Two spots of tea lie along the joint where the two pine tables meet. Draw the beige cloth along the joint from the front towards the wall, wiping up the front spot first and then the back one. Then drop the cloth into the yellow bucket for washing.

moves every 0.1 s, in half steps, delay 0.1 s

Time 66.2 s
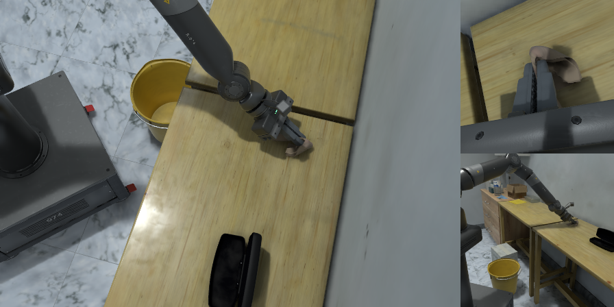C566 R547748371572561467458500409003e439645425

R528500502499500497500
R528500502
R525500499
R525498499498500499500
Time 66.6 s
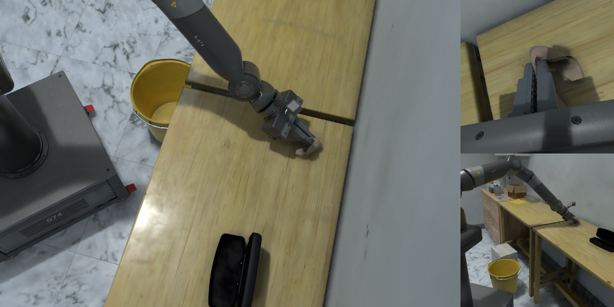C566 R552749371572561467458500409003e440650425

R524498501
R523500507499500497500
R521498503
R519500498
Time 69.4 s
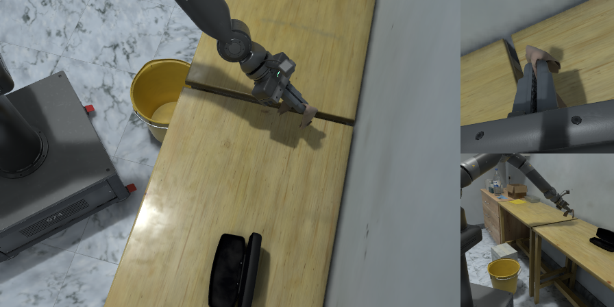C566 R542728384571563468459500409003e430628435

R402494546502502505500
R405494545502500505500
R416494540
R429494532501500503500
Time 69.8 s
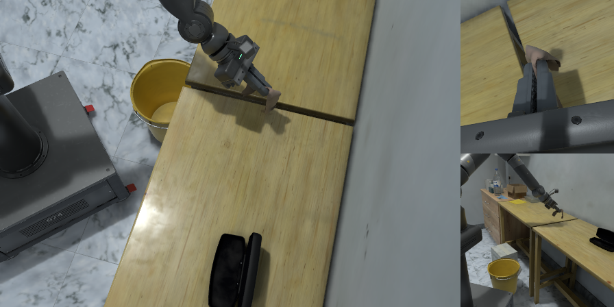C566 R521727394569566469458500409003e420616445

R449498522
R471498515501500503500
R487500505
hold
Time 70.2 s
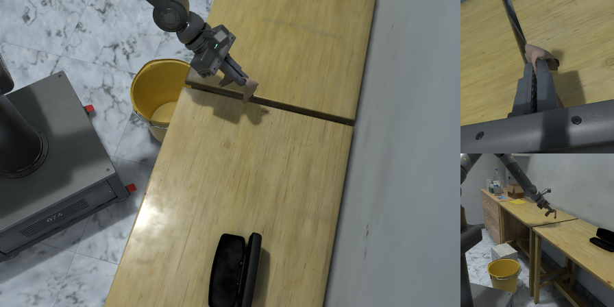C566 R509726399568567469458500409003e414611451

R500500500
hold
hold
hold
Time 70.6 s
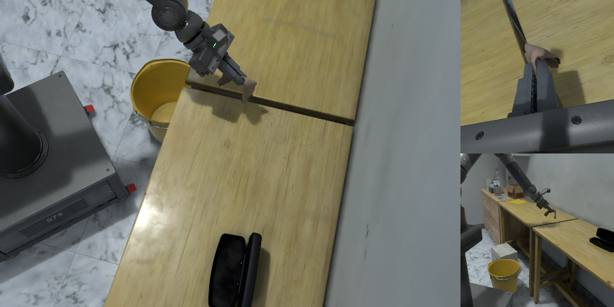C566 R509726399567567469458500409003e414611451

hold
hold
hold
hold
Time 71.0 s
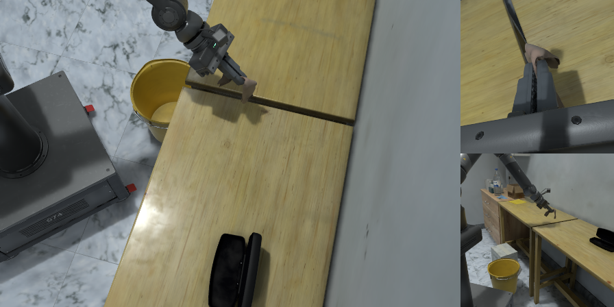C566 R509726399567567469458500409003e414611451

hold
hold
hold
hold
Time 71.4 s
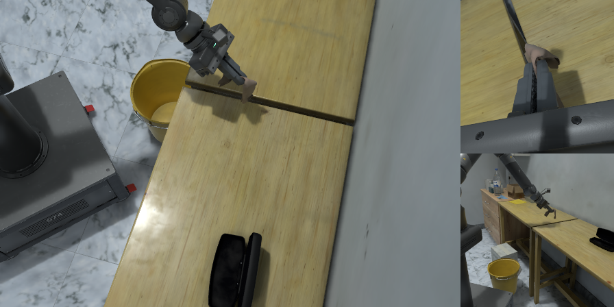C566 R509726399567567469458500409003e414611451

hold
hold
hold
hold
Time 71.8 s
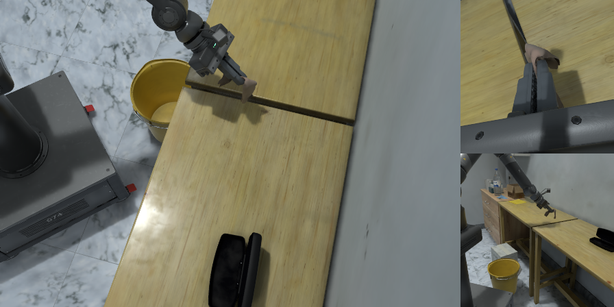C566 R509726399567567469458500409003e414611451

hold
hold
R494498508
R483500521500498500500
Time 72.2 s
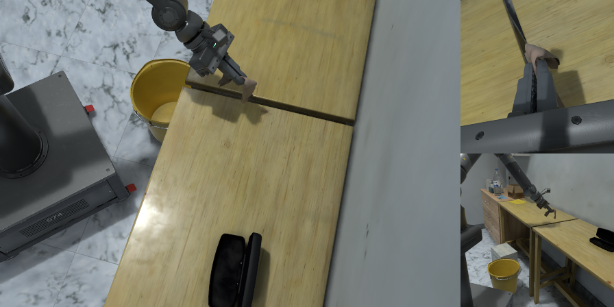C566 R509726399567567469458500409003e414611451

R470500539500494500500e478486518
R456500554500490500500e471480524
R444502570499488502500e459478534
R437502580499486502500
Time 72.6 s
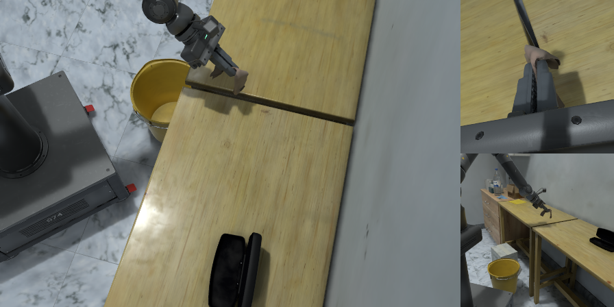C566 R503726407569567472462500407003e409608455

R434502586499484502500
R432502585499484502500
R432502585499486502500
R432502585501486503500e444484537
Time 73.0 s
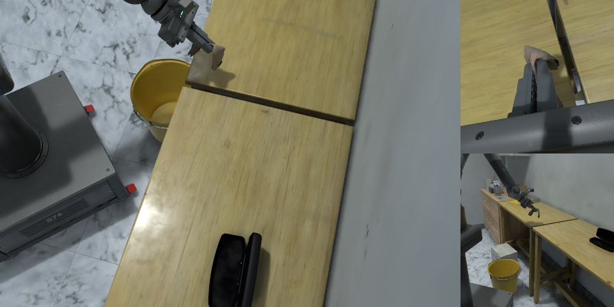C566 R489727424571568479473499404003e398604464

R432506585501484503500e447486532
R435510584500484500500e450492534
R435522584500484500500e457502539
R437534580499482502500e467512542
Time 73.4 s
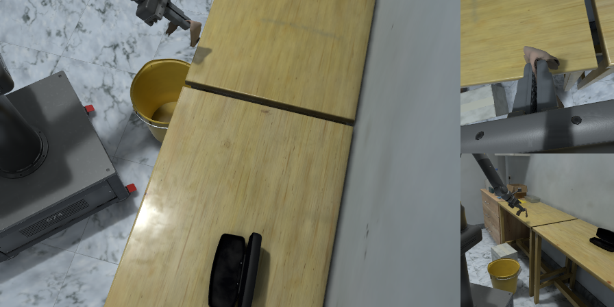C566 R474728443572568487483499401003e386601473

R442550574501480503500e482528542
R447564568501480503500e496542545
R455578556499480502500e513558546
R465588545499480502500
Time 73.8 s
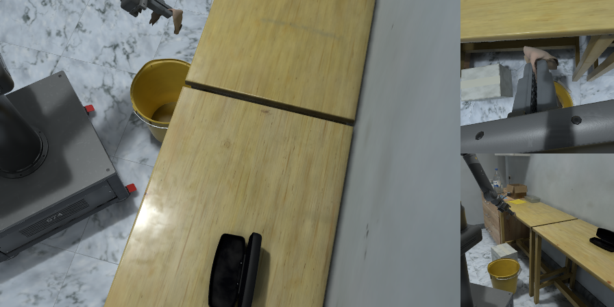C566 R461738459572569497497499400003e381607482

R474598534501482503500
R482602524501484503500
R487604518501484503500e547600532
R489606513501484503500e546604524
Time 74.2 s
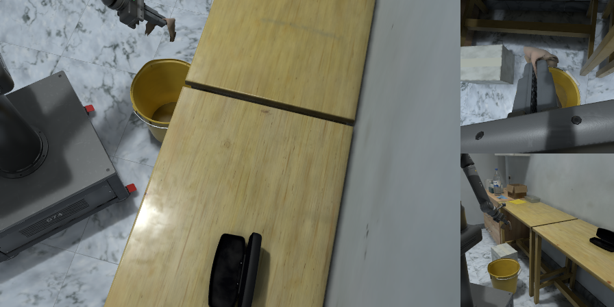C566 R455759467571570506510499401003e388625493

R493606510500484500500e541608520
R492606512500484500500
R492604512501484503500
R492604512501484503500e523606507
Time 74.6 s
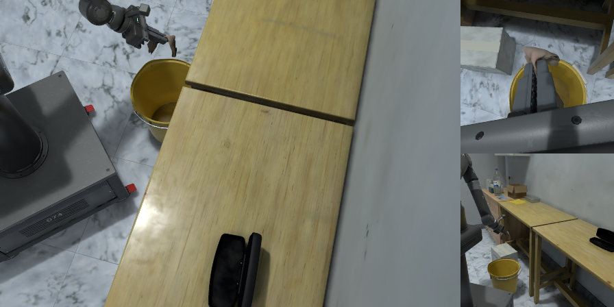C566 R453782469569571514522499402003e396649498

R490606511499484502500e519608502
R491606509500486500500e513608500
R491606509500486500500e509606495
R493604510499484502500
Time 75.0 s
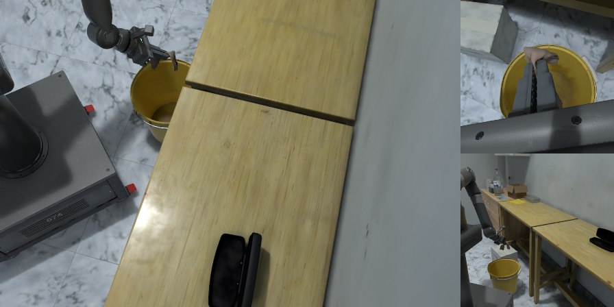C566 R452805472566571522532499405003e400672499

R492604512501484503500
R490602511501484503500
R491592509500486500500e496588480
R492578507500488500500
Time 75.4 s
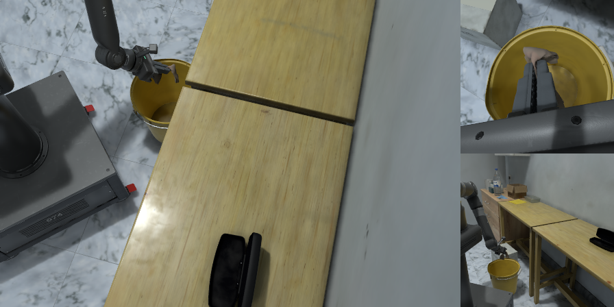C566 R450828474563572529543500410003e400694496

R496556505
R496534503499496502500
R497514501
R500502500500498500500
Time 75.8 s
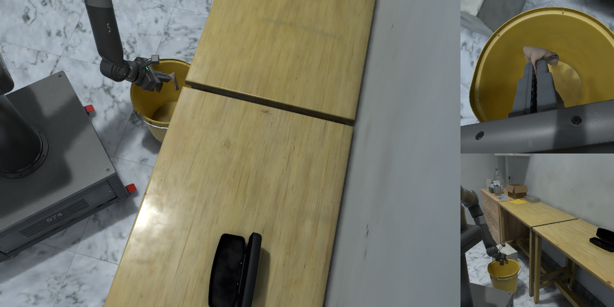C566 R449841475561572533548500412003e399706493

hold
hold
hold
hold
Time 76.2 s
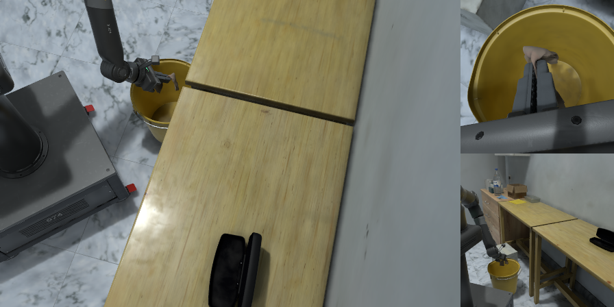C566 R449841475560573533549500413003e399707493

hold
hold
hold
hold
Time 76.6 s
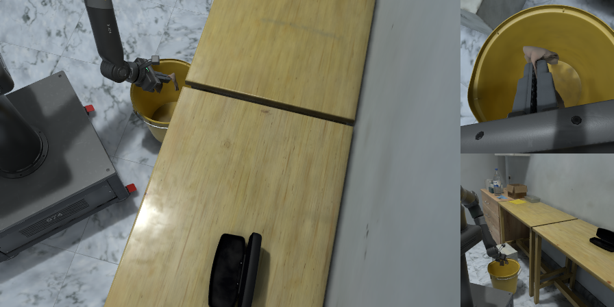C566 R449841475560572533548500413003e399707493

hold
hold
hold
hold
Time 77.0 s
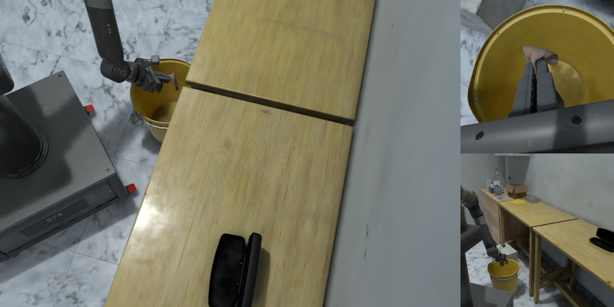C566 R449841475560572533548500413003e399707493

hold
hold
hold
hold
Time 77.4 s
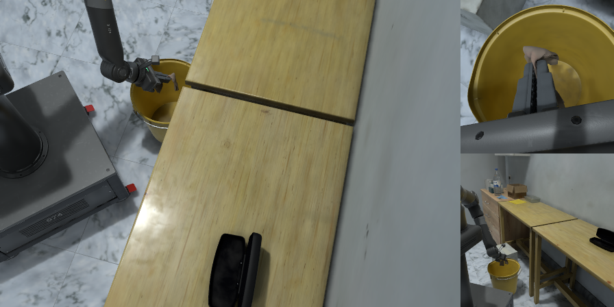C566 R449841475560572533548500413003e399707493

hold
hold
hold
R500500500500500500540
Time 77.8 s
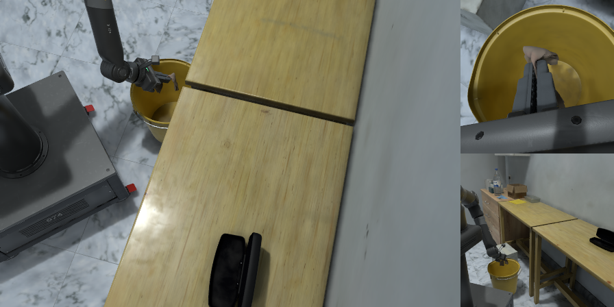C566 R449841475560572533548500413003e399707493

hold
hold
hold
hold
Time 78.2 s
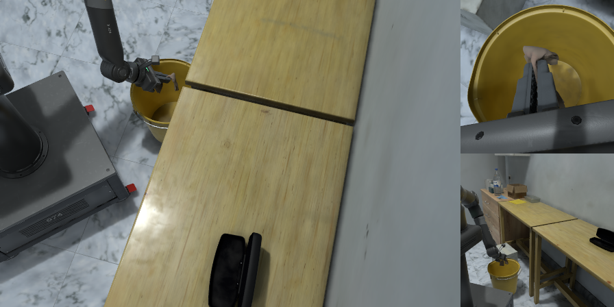C566 R449841475560572533548500412009e399707493

hold
hold
hold
hold
